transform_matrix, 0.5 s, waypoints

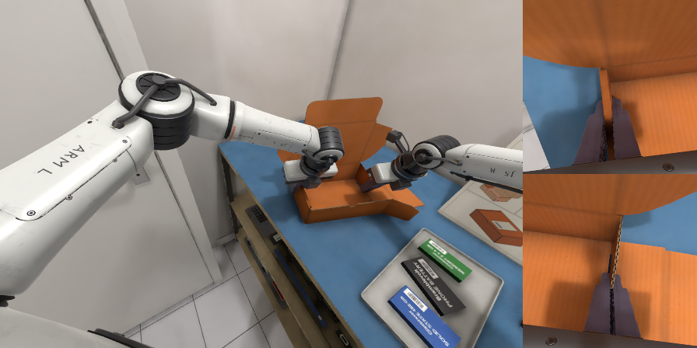R 677 -191 869, 41 18 -89, 41 -91 0, 2. L 595 34 883, 37 18 -91, 44 -90 0, 9. Base. Camera 150 24 1333, 72 21 -67, 28 -96 0
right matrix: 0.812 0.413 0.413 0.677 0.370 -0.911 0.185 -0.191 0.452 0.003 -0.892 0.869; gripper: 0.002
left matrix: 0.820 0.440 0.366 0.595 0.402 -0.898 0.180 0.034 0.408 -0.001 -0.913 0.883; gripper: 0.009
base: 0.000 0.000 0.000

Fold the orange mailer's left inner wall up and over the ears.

right matrix: 0.818 0.415 0.398 0.674 0.374 -0.910 0.180 -0.192 0.437 0.001 -0.899 0.864; gripper: 0.022
left matrix: 0.814 0.455 0.361 0.596 0.416 -0.890 0.185 0.033 0.405 0.000 -0.914 0.883; gripper: 0.000
